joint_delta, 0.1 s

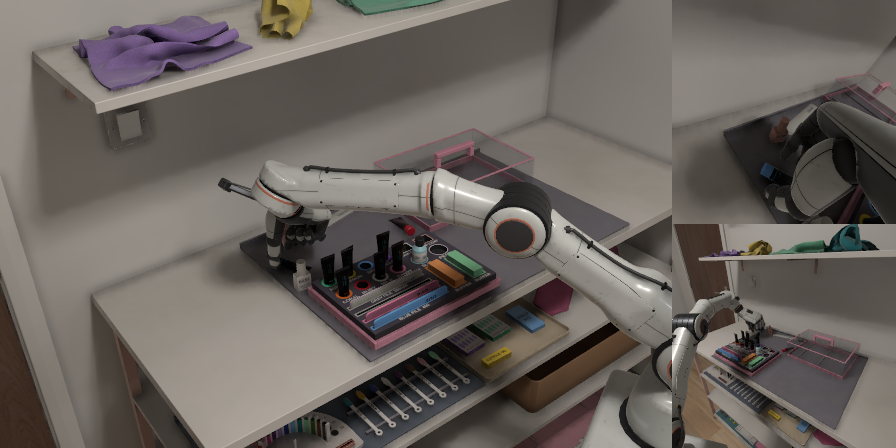R joints -13 49 45 -68 93 78, 853 27 52, 26 1 -97, 13 -99 2, 26, tips 21 33 177, 21 99 178, 9 62 105, -14 57 94, -30 56 85. Torso joints 296. Base. Camera 47 1097 931, 45 -72 -52, -86 -51 -5

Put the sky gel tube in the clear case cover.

R501507516509471524500t500500500i500500500m500500499r500500500l500500500 B500500500
